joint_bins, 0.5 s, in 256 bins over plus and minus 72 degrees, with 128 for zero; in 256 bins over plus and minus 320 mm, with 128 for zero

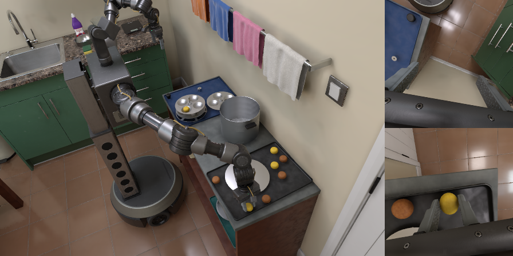R joints 95 71 -127 50 -61 10 -21, 406 -803 33, 2 -21 -98, -100 -10 0, 34. L joints 146 50 -128 122 -80 33 163, 413 371 308, 0 0 -100, -16 99 0, 110. Torso joints 667. Base. Camera 46 -1363 1184, 20 69 -69, 91 -39 -12

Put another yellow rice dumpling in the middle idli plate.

149 142 138 181 106 100 139 76 128 128 128 128 128 128 128 255 128 128 128 128
